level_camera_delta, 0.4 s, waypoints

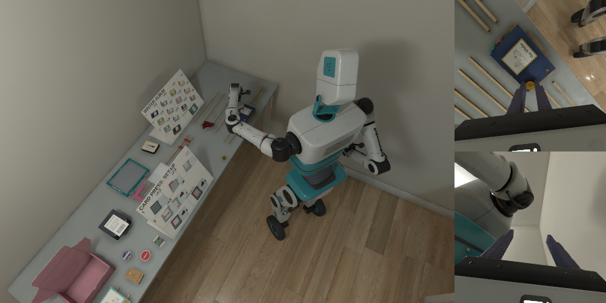R 575 1237 962, -35 -89 28, 41 12 90, 90. L -20 1439 1185, 1 100 1, 43 1 -90, 23. Base. Camera 1487, -5 85 53, 100 6 0

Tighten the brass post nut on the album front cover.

R500500500 L499500499500611502477 B500500500
